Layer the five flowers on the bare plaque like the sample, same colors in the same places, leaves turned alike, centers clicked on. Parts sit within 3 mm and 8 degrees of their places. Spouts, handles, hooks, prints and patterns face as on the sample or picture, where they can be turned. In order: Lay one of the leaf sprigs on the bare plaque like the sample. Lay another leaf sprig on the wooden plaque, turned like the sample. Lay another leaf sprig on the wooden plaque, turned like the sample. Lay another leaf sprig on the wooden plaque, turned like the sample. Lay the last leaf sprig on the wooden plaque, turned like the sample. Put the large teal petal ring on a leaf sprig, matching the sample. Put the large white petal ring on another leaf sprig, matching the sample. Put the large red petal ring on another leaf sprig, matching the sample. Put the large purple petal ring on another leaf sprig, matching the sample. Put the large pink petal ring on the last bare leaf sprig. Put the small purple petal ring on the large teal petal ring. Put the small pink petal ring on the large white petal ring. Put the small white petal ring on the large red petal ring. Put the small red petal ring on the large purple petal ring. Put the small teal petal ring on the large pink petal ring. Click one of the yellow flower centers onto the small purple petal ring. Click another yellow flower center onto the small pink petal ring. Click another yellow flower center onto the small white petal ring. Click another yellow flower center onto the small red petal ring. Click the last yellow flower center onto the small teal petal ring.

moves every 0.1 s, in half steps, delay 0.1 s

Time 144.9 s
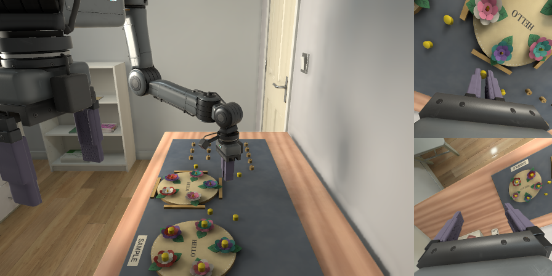C521 R456542324500600500529500596094e391445305 L512617453500600500469500595015e442544504

L442496520
L464498514
L478500509
L491500502
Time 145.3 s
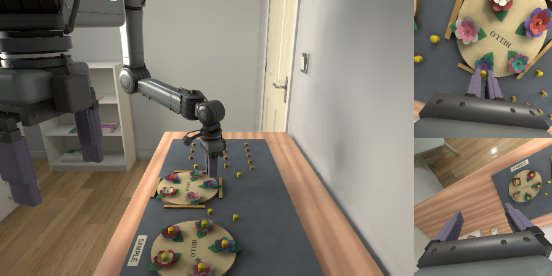C521 R456542324500600500529500596094e391445305 L501616457500600500469500595015e431544512

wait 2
L500500500
hold
L500506500
L500514500
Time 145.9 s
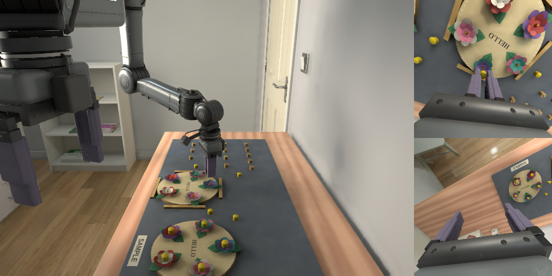C521 R456542324500600500529500596094e391445305 L500616457500600500469500595015e430544512

L500520500
L500524500
L500522500
L500518500
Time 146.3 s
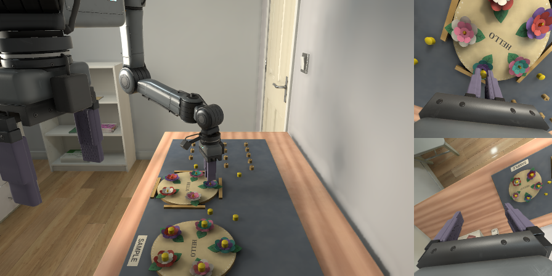C521 R456542324500600500529500596094e391445305 L500619457500600500469500595015e431544512

L500516500
L500514500
L499514501
L497518503
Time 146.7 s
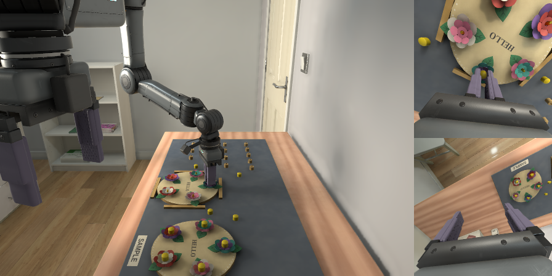C521 R456542324500600500529500596094e391445305 L500624457500600500469500595015e432544512

L496524504
L494528505
hold
L493526504
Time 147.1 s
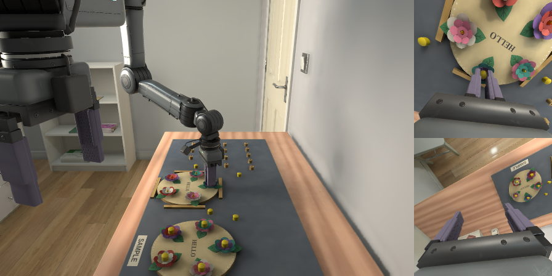C521 R456542324500600500529500596094e391445305 L501624457500600500469500595015e432544512

hold
hold
L494516503
L496510501
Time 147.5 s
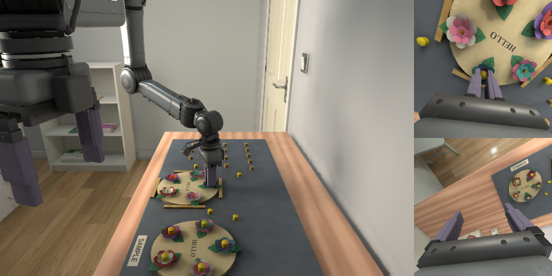C521 R456542324500600500529500596094e391445305 L501625457501600500469500595015e432544512

L499504501
L500500500500500500511
hold
hold
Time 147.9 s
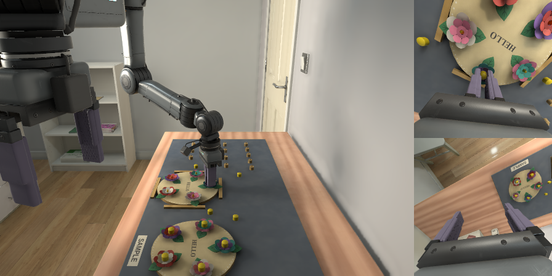C521 R456542324500600500529500596094e391445305 L501625457500600500469500595015e432544512

hold
L500498500
L500496500
L500494500
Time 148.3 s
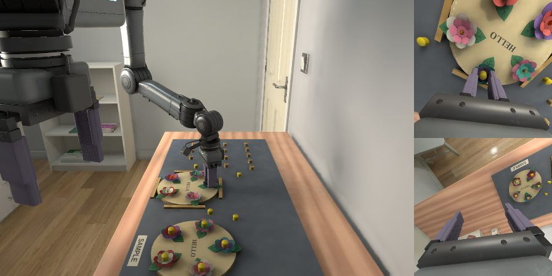C521 R456542324500600500529500596094e391445305 L501624457501600500469500595026e432544512

L500488500
L500484500
L499482493500504500500
L499482484501508501500
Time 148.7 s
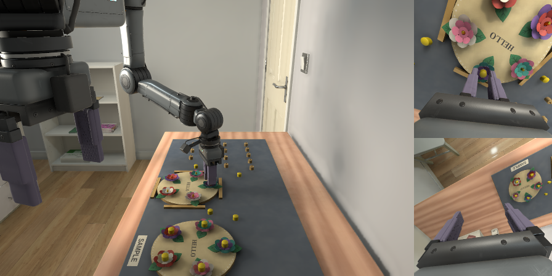C521 R456542324500600500529500596094e391445305 L500622457501600500469500595026e432544512

L500486467500514500500
L500490452500520500500
L497496440500526500500
L499500433500528500500
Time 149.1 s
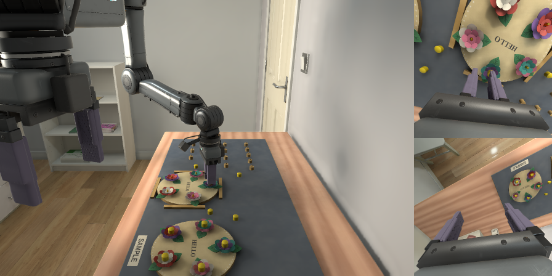C521 R456542324500600500529500596094e391445305 L500619451500600500479500598026e435544510

L499502431499530501500
L499502431499530501500
L499504436500528500500
L498506445500526500500
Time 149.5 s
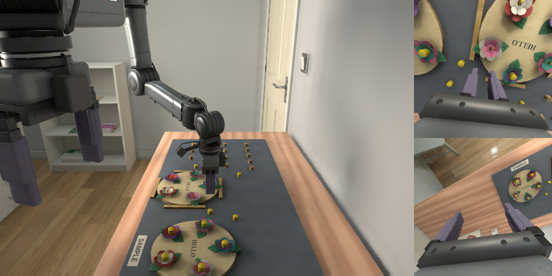C521 R456542324500600500529500596094e391445305 L500619436500600500501500600026e442544503

L499506455500522500500
L499506463500516500500
L500504476500510500500
L499502484499506501500
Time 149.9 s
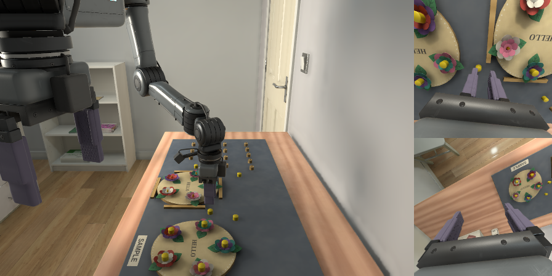C521 R456542324500600500529500596094e391445305 L500620425500600501518499598026e448543496

hold
hold
hold
hold
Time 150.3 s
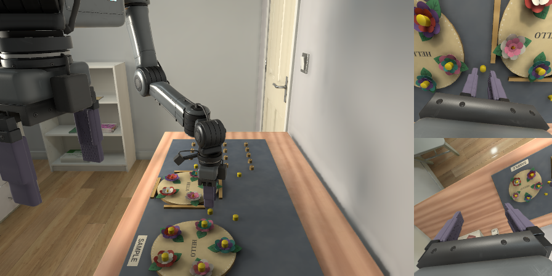C521 R456542324500600500529500596094e391445305 L500621423500600500520500598026e449543494

hold
L500510500
L500518500
L499526499
L499528499e516496499
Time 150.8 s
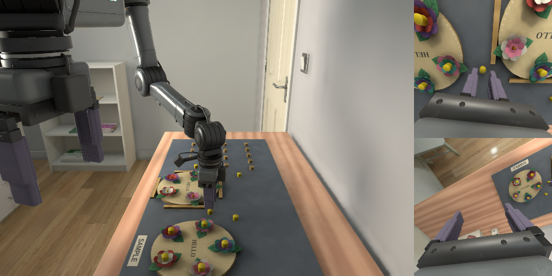C521 R456542324500600500529500596094e391445305 L500623423499600500520500598026e450543494

L500524500e516496499
L501516501e507498499
L499510499e501500499
hold
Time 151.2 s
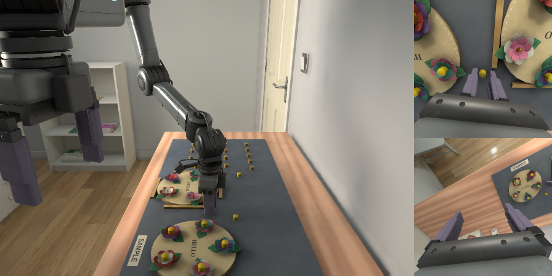C521 R456542324500600500529500596094e391445305 L500628423500600500520500598026e452542493

hold
L501498501501500499475
hold
hold
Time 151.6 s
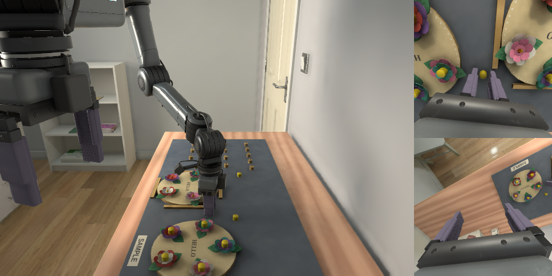C521 R456542324500600500529500596094e391445305 L500628423500600500520500598026e452542493

hold
hold
hold
hold
L499494499
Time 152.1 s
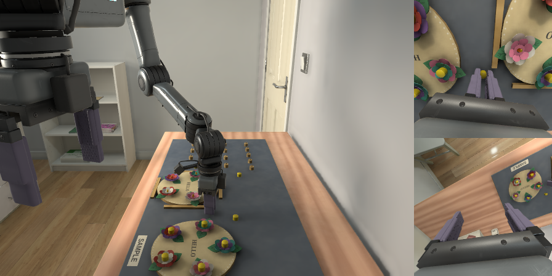C521 R456542324500600500529500596094e391445305 L500628423500600501520499598015e452542493

L499486499
L500478500
L498470504
L485464519
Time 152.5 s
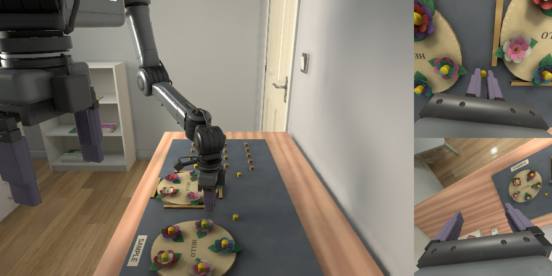C521 R456542324500600500529500596094e391445305 L500624423500600500520500598015e452542494

L470464535
L452472557
L444480569
L453488559
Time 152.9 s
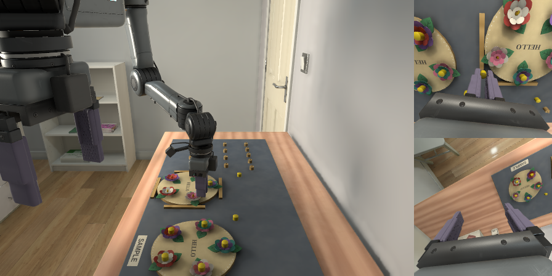C521 R456542324500600500529500596094e391445305 L492617432500600500520500598015e443544503

L470496535
L487498515
hold
hold
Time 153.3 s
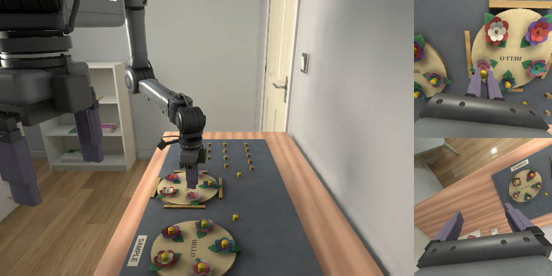C521 R456542324500600500529500596094e391445305 L486616439500600500520500598015e436544512

hold
L500508500
L500516500
L500522500
L501524501
